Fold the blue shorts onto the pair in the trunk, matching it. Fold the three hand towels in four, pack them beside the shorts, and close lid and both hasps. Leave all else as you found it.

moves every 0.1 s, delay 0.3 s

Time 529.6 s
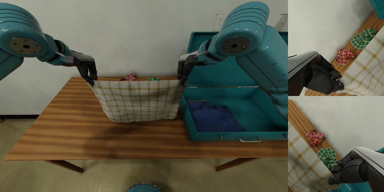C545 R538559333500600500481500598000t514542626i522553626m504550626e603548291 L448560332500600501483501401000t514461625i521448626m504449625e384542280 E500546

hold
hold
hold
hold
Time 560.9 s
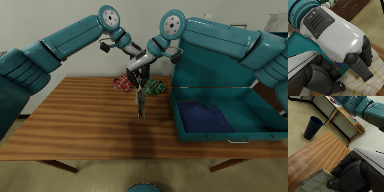C545 R494563331500600500400500499001t515533625i521549625m504550625e579525301 L496563349500600500400500499000t515464626i522449626m504449627e421532303 E500546

B503438502
B503435502
B503432501
B503430501
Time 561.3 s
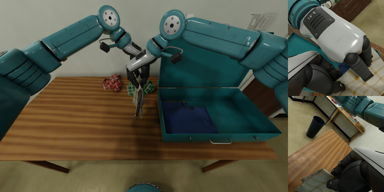C545 R494563331500600500400500499001t515533625i521549625m504550625e577525301 L496563349500600500400500499000t515464626i522449626m504449627e420532303 E500546

B503428502
B503427502
B503428501
B503428501
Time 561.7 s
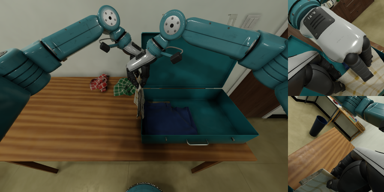C545 R494563331500600500400500499001t515533625i521549625m504550625e577525301 L496563349499600500400499499000t515464626i522449626m504449627e420532303 E500546

B503429502
B503431502
B503434501
B503437501
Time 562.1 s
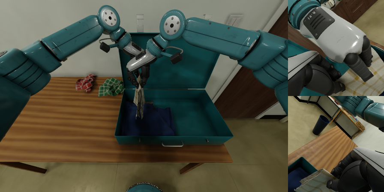C545 R494563331500600500400500499001t515533625i521549625m504550625e577525301 L496563349499600500400499499000t515464626i522449626m504449627e420532303 E500546

B502440502
B502444502
B502448501
B502453500
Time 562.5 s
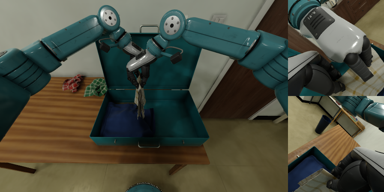C545 R494563331500600500400500499001t515533625i521549625m504550625e577525301 L496563349499600500400499499000t515464626i522449626m504449627e420532303 E500546

B502459501
R499500500 B502466501
B501472501
B501478500
